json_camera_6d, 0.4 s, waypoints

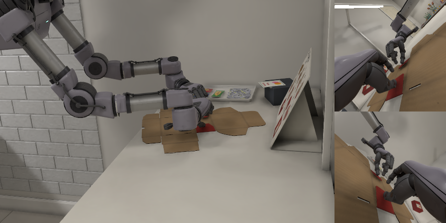R 129 28 1542, 42 48 77, 7 -87 49, 12, tips 15 28 124, 22 66 125, 5 44 74, -11 40 66, -27 38 60. L 123 -1 1631, 47 84 -26, -14 37 92, 10, tips 15 -29 123, 22 -66 126, 5 -43 74, -11 -40 66, -27 -38 60. Base. Camera 588, -8 -94 -34
{"right": {"position": [0.129, 0.028, 1.542], "rotation": [-0.905, 0.153, 0.396, 0.070, -0.866, 0.495], "gripper": 0.012, "thumb": [0.015, 0.028, 0.124], "index": [0.022, 0.066, 0.125], "middle": [0.005, 0.044, 0.074], "ring": [-0.011, 0.040, 0.066], "little": [-0.027, 0.038, 0.060]}, "left": {"position": [0.123, -0.001, 1.631], "rotation": [-0.871, 0.393, -0.294, -0.144, 0.369, 0.918], "gripper": 0.010, "thumb": [0.015, -0.029, 0.123], "index": [0.022, -0.066, 0.126], "middle": [0.005, -0.043, 0.074], "ring": [-0.011, -0.040, 0.066], "little": [-0.027, -0.038, 0.060]}, "base": [0.000, 0.000, 0.000]}

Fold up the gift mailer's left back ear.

{"right": {"position": [0.125, 0.018, 1.525], "rotation": [-0.908, 0.146, 0.393, 0.075, -0.865, 0.496], "gripper": 0.036, "thumb": [0.016, 0.005, 0.125], "index": [0.022, 0.066, 0.125], "middle": [0.005, 0.044, 0.075], "ring": [-0.011, 0.040, 0.064], "little": [-0.027, 0.037, 0.059]}, "left": {"position": [0.120, -0.022, 1.632], "rotation": [-0.872, 0.390, -0.295, -0.146, 0.369, 0.918], "gripper": 0.017, "thumb": [0.015, -0.023, 0.125], "index": [0.022, -0.066, 0.126], "middle": [0.005, -0.044, 0.074], "ring": [-0.011, -0.040, 0.066], "little": [-0.027, -0.038, 0.060]}, "base": [0.000, 0.000, 0.000]}
